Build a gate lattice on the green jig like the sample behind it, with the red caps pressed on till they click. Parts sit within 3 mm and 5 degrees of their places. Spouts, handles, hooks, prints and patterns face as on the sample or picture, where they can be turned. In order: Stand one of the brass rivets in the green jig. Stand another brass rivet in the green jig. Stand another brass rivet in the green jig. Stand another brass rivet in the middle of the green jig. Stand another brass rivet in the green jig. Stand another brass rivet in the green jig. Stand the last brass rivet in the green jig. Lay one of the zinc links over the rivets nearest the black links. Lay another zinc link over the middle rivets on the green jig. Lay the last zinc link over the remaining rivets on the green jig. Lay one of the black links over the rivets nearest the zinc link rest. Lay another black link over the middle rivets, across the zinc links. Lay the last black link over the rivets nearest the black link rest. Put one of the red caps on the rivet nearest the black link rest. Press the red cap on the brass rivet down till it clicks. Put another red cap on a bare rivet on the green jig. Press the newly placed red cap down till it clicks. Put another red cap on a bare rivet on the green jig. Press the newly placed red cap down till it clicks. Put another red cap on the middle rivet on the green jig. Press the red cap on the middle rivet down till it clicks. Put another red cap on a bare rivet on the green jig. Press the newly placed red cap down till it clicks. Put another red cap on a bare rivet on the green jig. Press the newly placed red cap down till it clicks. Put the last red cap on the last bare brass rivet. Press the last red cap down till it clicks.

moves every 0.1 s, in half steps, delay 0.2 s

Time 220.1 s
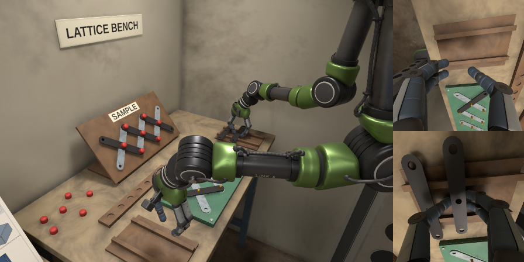C528 R561647531504600499589496454024t500480645i512520647m488520647e617564452 L491628369501600499423501564035t500526645i512474647m488474646e590561351

R483456459500468500500
R475468434500450500500
R465480417500434500500
R460490401500422500500
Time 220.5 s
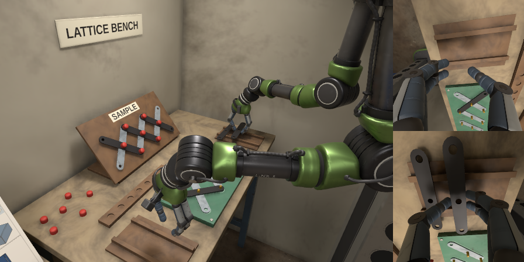C528 R559641527503600499593497463024t500480645i512520647m488520647e619564449 L492628369501600499423501564035t500526645i512474647m488474646e590561351

R456496394498414501500
R454496391498412501500
R453498389498410501500
R455498388498410501500
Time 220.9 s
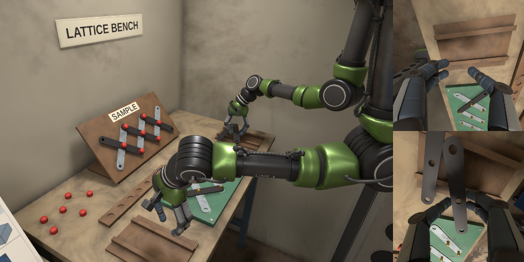C528 R553639512504600501600496503024t500480645i512520647m488520647e621564447 L491628369501600499423501564035t500526645i512474647m488474646e590561351

R453498389498410501500
R454498391498410501500
R454498391498412501500
R456498390498412501500
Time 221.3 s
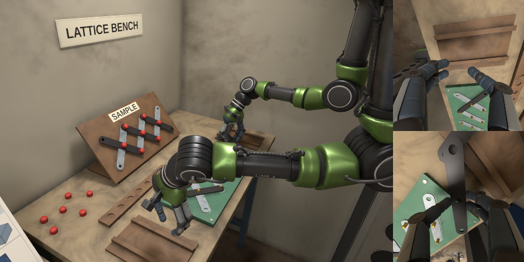C528 R545639495503600503587496549024t500480645i512520647m488520647e622564447 L491628369501600499423501564035t500526645i512474647m488474646e590561351

R455498388498412501500
R455498388498410501500
R453498389498410501500
R454498391497410499500
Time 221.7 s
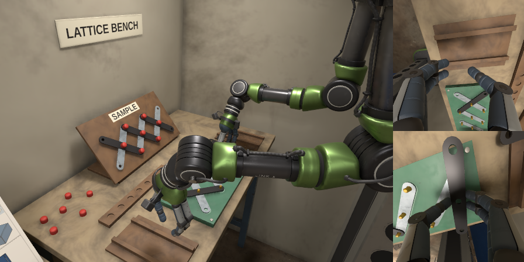C528 R538639479502600504555496583024t500480645i512520647m488520647e620564450 L491628369501600499423501564035t500526645i512474647m488474646e590561351

R454498391497412499500
R456500394497414499500
R460504401498420501500
R466508418498434501500
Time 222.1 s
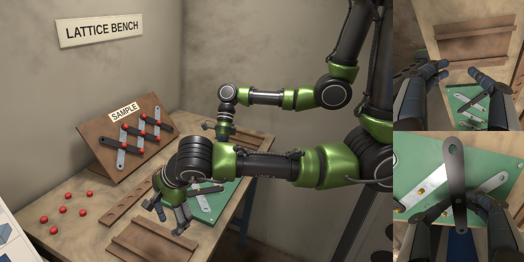C528 R530639462500600504510496599024t500480645i512520647m488520647e612564453 L491628368501600499423501564035t500526645i512474647m488474646e590561351

R476512436498450501500
R486514460500468500500
R493512479500482500500
hold
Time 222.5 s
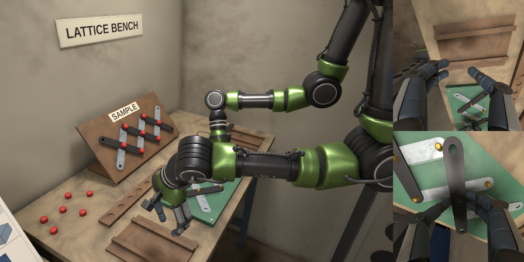C528 R525641449498600503475496597024t500480645i512520647m488520647e604563453 L491628368501600499423501564035t500526645i512474647m488474646e590561351

hold
hold
hold
R502500499
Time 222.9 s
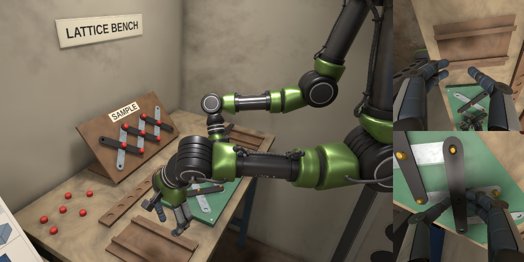C528 R524642447498600503470496595024t500480645i512520647m488520647e603563453 L491628368501600499423501564035t500526645i512474647m488474646e590561351

R502502499
R501506497498502501500
R501508497
R502512499
R502516499
